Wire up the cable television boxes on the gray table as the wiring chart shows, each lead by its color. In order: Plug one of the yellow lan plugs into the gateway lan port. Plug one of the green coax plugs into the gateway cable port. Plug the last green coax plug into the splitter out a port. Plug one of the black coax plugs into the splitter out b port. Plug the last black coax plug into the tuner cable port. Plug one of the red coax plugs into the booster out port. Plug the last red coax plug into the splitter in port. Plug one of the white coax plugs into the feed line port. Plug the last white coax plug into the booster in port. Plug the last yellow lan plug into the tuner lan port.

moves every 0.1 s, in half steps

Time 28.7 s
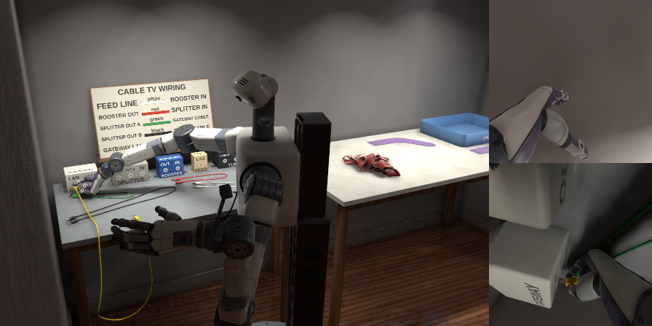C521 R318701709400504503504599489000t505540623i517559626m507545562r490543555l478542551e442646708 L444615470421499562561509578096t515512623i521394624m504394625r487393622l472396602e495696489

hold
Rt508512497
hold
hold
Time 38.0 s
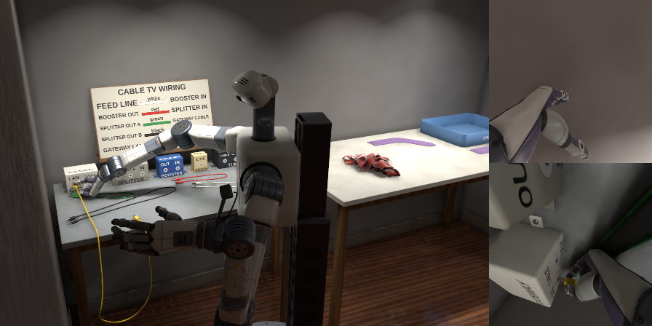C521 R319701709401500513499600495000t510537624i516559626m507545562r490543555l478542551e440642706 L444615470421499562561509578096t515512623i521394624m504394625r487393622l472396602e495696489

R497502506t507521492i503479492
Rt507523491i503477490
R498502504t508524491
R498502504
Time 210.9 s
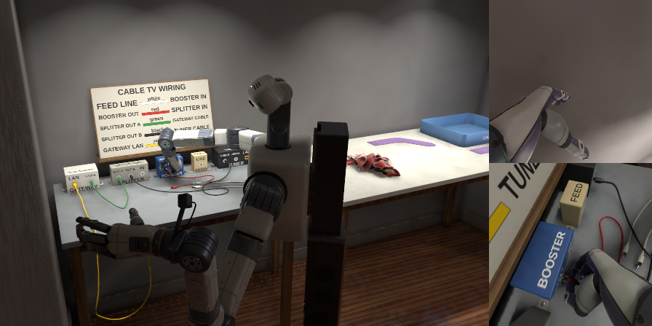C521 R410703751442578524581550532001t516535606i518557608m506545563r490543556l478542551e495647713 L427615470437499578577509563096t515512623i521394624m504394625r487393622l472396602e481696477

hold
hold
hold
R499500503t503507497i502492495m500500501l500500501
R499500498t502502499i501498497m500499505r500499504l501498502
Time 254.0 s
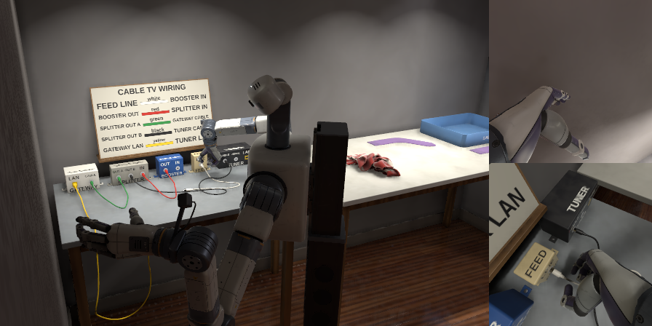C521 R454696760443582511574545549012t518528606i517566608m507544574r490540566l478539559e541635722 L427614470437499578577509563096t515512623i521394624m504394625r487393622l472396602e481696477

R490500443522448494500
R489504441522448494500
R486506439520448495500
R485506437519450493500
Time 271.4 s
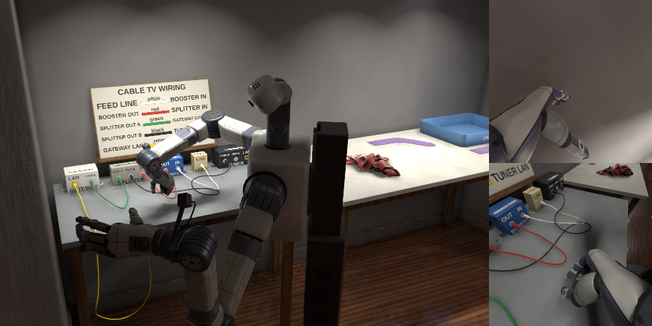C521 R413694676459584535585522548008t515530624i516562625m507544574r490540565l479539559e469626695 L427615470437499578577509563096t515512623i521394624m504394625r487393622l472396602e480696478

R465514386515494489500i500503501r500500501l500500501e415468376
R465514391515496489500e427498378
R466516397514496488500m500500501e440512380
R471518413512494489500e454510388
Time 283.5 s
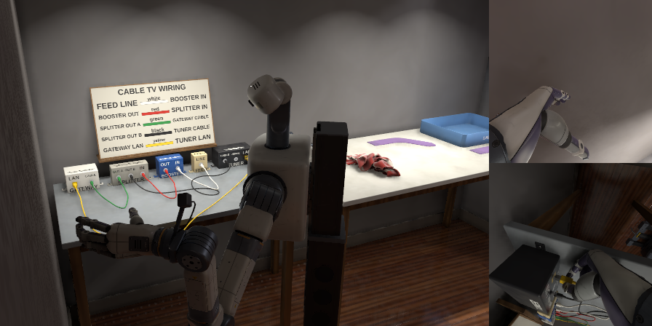C521 R511701791400501507501600497000t516537624i516560626m507545563r490543556l478541551e571663706 L427615470437499578577509563096t515512623i521394624m504394625r487393622l472396602e480696478

R499498503t502505498i500493498m500500501r500500501l501500501
R498498504t502507498i501492498
R496500505t501507498i501493498
R497500506m500499501r500500501
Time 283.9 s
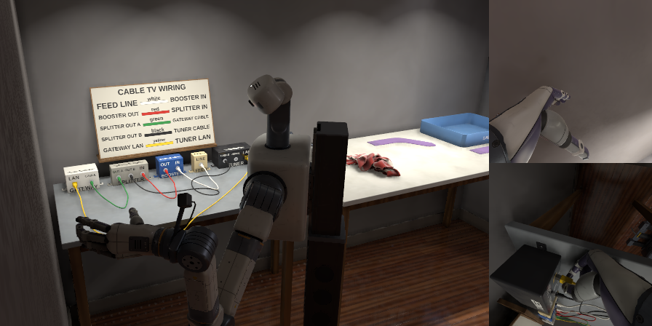C521 R510701792400501507501600497001t516537624i516560626m507545563r490543557l478541552e570663707 L427615470437499578577509563096t515512623i521394624m504394625r487393622l472396602e480696478

R499500505
R499500505m500499501l501500501
R497500506
R497500506
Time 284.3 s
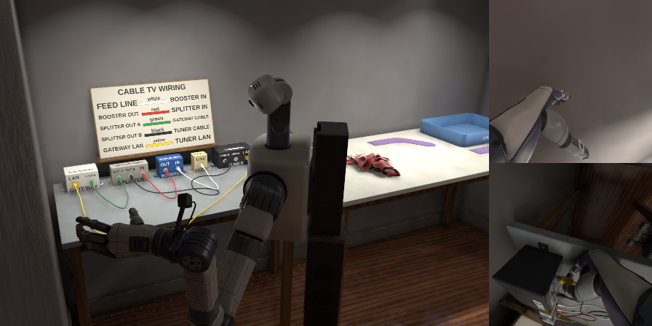C521 R510701793400501507500600497000t515537624i515560626m507544564r490543558l479541553e569662708 L427615470437499578577509563096t515512623i521394624m504394625r487393622l472396602e480696478

Rt503508497i501492497
Rt504509497i502490497m500501500r500500499l500500499
Rt504511497i502489497m500501499
Rt504512497i502487496r500500498
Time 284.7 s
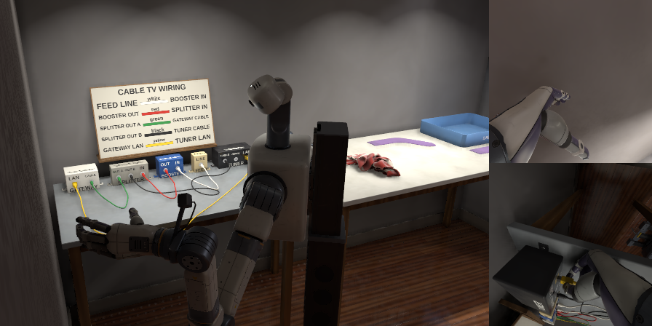C521 R510701793400501507501600497000t515537624i516560626m507545564r490543557l478541552e568662708 L427615470437499578577509563096t515512623i521394624m504394625r487393622l472396602e480696478

Rt504513496i502486495
Rt504514495i502485494m500500499
R496500505495500499500t505522491i504477490m499500500r499500500
R494498506491500496500t507533483i507467483
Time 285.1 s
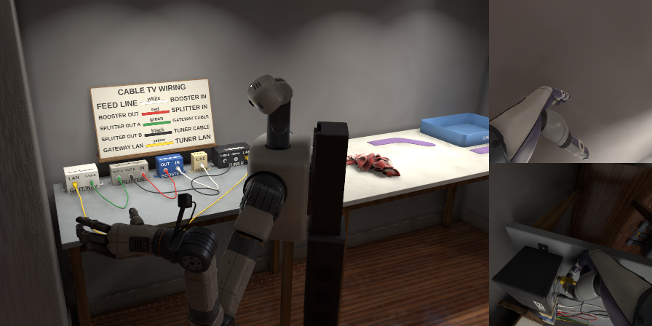C521 R510701793400502507501600495000t515538624i519560626m506545563r490543556l478541551e568662709 L427615470437499578577509563096t515512623i521394624m504394625r487393622l472396602e480696478

R492496507487500494500t507534483i506466482
R493494508484500493500i503465481
R493496508484500493500m501500500r500501499
R493496508484500493500t509533483i507466482l500501499
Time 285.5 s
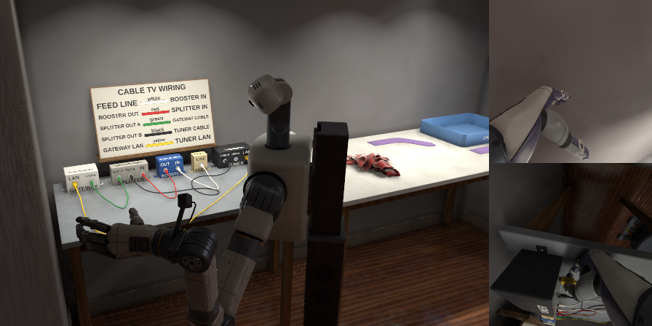C521 R510700794400507506506599484000t513539624i516560625m506545563r489543556l478541551e562658712 L427615470437499578577509563096t515512623i521394624m504394625r487393622l472396602e480696478

R492496509487500494500
R490496510
R492498509
hold
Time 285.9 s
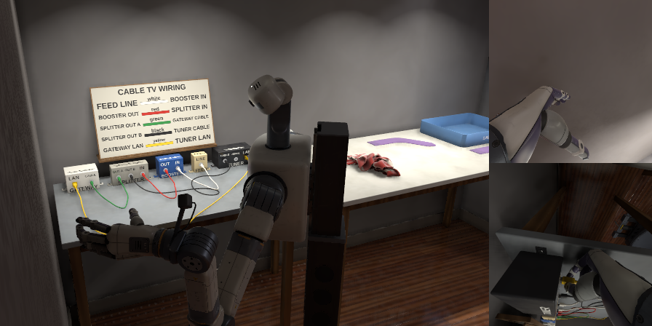C521 R509700795401510506509598480000t512539623i516560625m507545563r489543556l478542551e557655715 L427615470437498578577509563096t515512623i521394624m504394625r487393622l472396602e480696478

hold
R489498509497502499500t512534481i508463479m500500499
R488498511t513536480i509462478
R487498514497500499500t513536479
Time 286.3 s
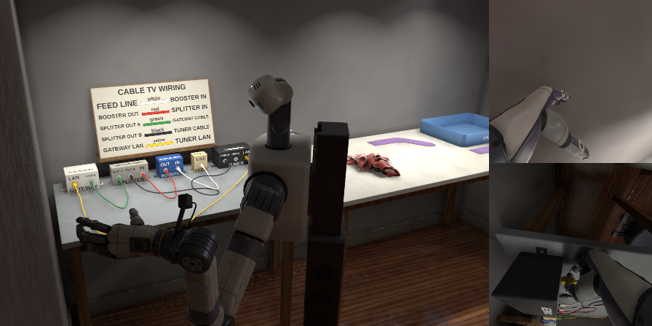C521 R509700795401510506509597478000t512540623i516560625m507545562r489543556l478542551e555654716 L427615470437498578577509563096t515512623i521394624m504394625r487393622l472396602e480696478

R486498515497500499500i509461477
R487498514
R488496511t509535480e462494510
Re474496508
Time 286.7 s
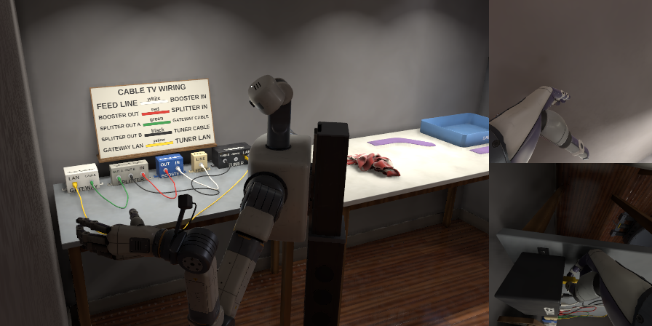C521 R509700796401511505510597476000t510542622i515562626m507545562r489543556l478542551e546653719 L427615470437498578577509563096t515512623i521394624m504394625r487393622l472396602e480696478

R487498510500502500500
hold
hold
hold
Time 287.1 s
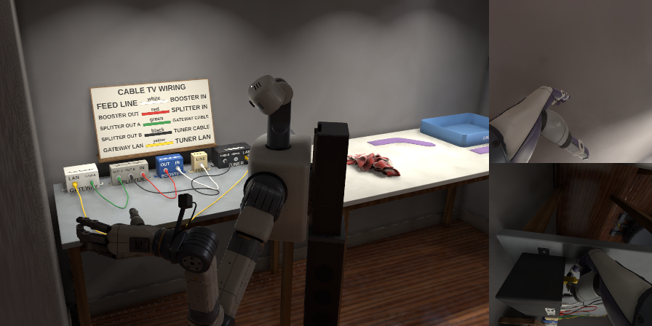C521 R508700797401512506510596475000t509542622i515562626m507545562r489543556l478542551e545653719 L427615470437498578577509563096t515512623i521394624m504394625r487393622l472396602e480696477

R492502502e519510496
R499502498e541516490
R502502496e544516488
R502500496e531514494
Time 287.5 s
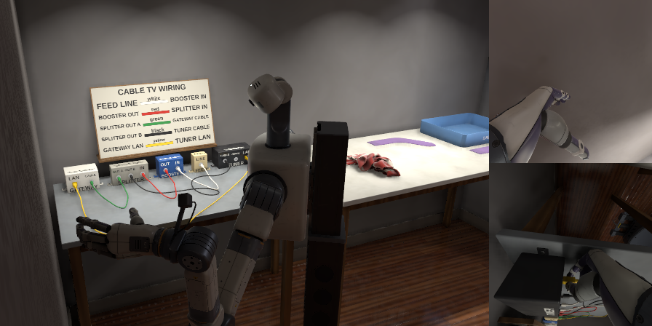C521 R509700796401512506510597476000t511541622i515561626m507545562r489543556l478542551e551655717 L427615470437499578577509563096t515512623i521394624m504394625r487393622l472396602e480696478

Re517508497
R501500497t509531483i508463480
Rt510535480i509460477
Rt509532483i508463481
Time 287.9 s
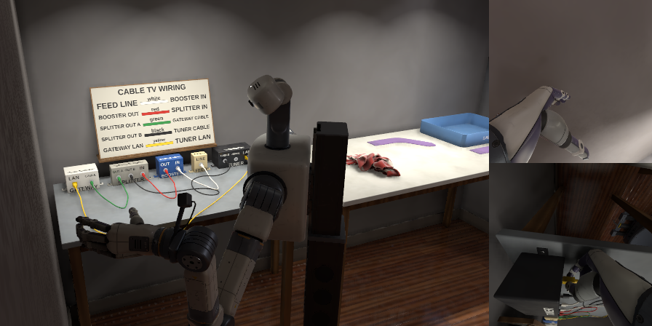C521 R509700796401511506510597476000t511541623i516561626m507545562r489543556l478542551e554656716 L427614470437499578577509563096t515512623i521394624m504394625r487393622l472396602e480696477

Rt509535480i508460477
Rt505519492i504478492
Rt500500499i499500500
Rt500498500i499502500
Rt499496500i498504500
Rt501487500i500509499m500500502r500499502l500499501
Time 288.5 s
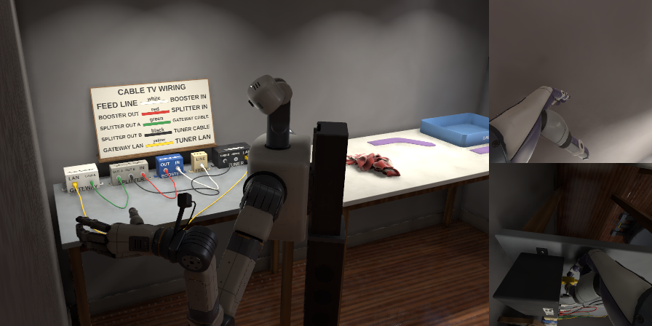C521 R509700796401511506510597476003t511537623i515565626m507545562r489543556l478542551e554656716 L427614470437499578577509563096t515512623i521394624m504394625r487393622l472396602e480696477

Rt503476501i500518499m500499507r501496504l501497503
Rt503481501i500511499m499500507r500499505l501498506
Rt502490501i499505500m499500506r500499503l501499504
Rm500500505r500500506l500500502
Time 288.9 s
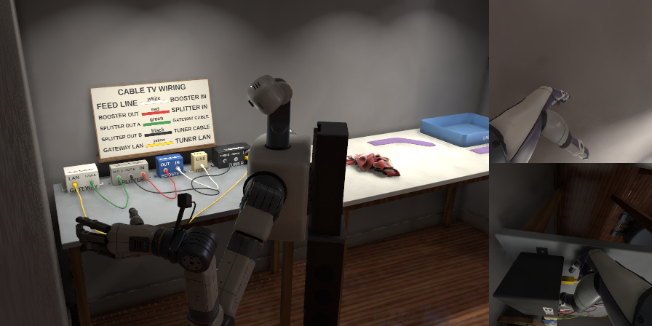C521 R509700796401511506510597476028t513518624i515577625m506544570r490541561l478540556e554656716 L427615470437499578577509563096t515512623i521394624m504394625r487393622l472396602e480696478

Rt502499500i500499500m500499505l500500502
Rt502500500i500499500r500499505
Rr500500502
R509498499t503500501l500500502
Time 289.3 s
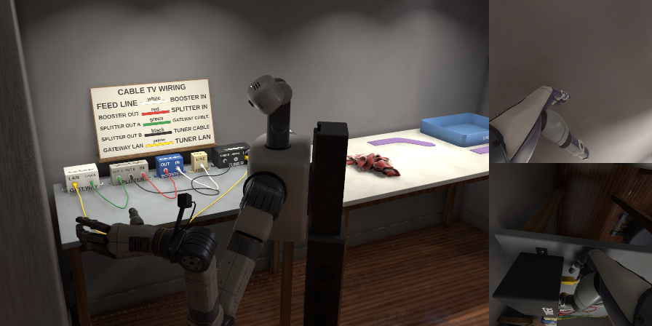C521 R509700796401511506510597476027t514518624i515576625m506543574r490540566l478540557e554656716 L427615470437499578577509563096t515512623i521394624m504394625r487393622l472396602e480696478

R521494497
R531482487t501500501
R541462474t499500500l501500501
R541438463e586508465
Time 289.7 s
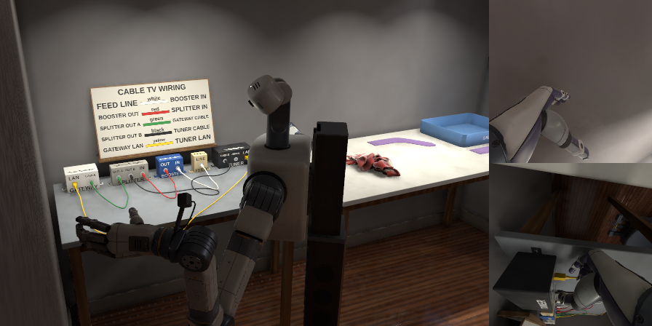C521 R516694792401512506510597476027t516517625i515576625m506543574r490540566l478540559e563656713 L427614470437499578577509563096t515512623i521394624m504394625r487393622l472396602e480696478

R531416450e586508457
R516408440e580508451
R506412434
R504424438
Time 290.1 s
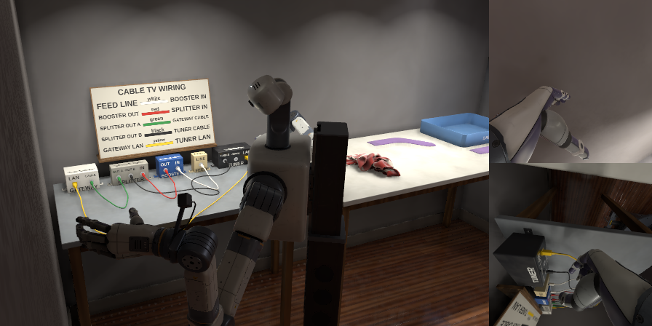C521 R519678781401512507510597477027t515517625i515576625m506543574r490540566l479540559e580657703 L427615470437499578577509563096t515512623i521394624m504394625r487393622l472396602e480696477

R503442445
R502458455
R503472468
R503484482
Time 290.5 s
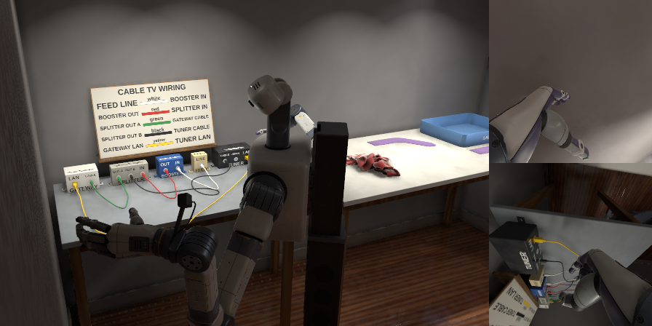C521 R520668771401512507510597476027t515517625i515576625m506543574r490540566l479540559e587657697 L427615470437499578577509563096t515512623i521394624m504394625r487393622l472396602e480696477

R500494493
hold
hold
hold
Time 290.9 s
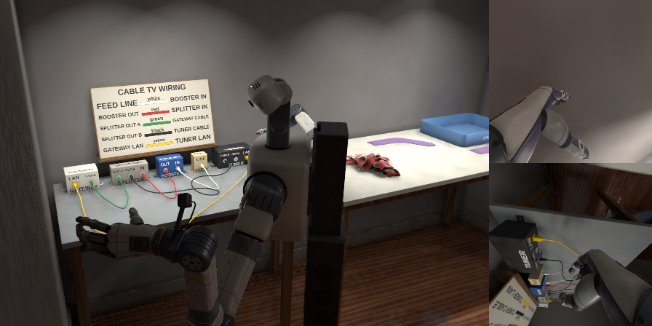C521 R520667771401511506510597476027t515517625i515576625m506543574r490540566l479540559e588657696 L427615470437499578577509563096t515512623i521394624m504394625r487393622l472396602e480696477

hold
hold
hold
hold
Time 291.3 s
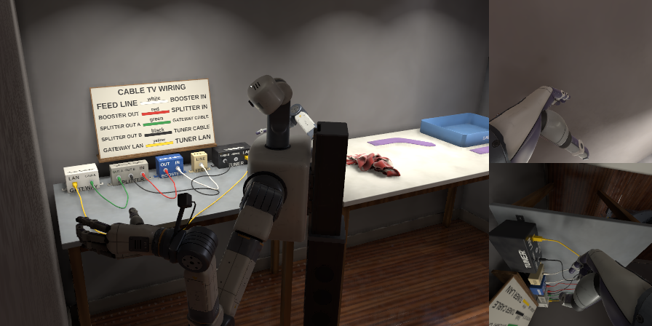C521 R520667771401511506510597476027t515517625i515576625m506543574r490540566l479540559e588657696 L427615470437499578577509563096t515512623i521394624m504394625r487393622l472396602e480696477

done
